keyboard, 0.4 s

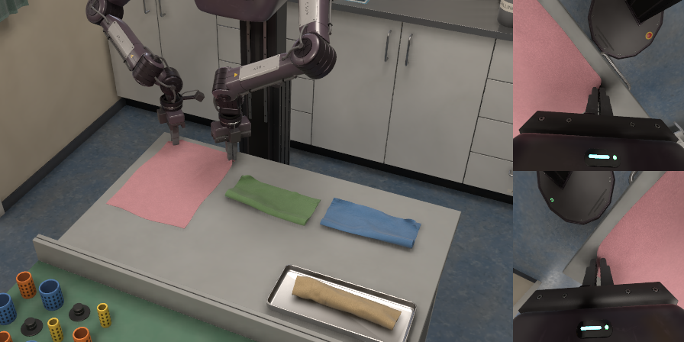R -271 1215 1700, -1 100 -3, 35 -3 -94, 6. L -91 1215 1613, -1 100 -3, 94 2 35, 2. Base. Camera 2069, -1 62 78, 100 1 0

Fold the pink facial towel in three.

R> d1 s3 x3 L> a3 s1
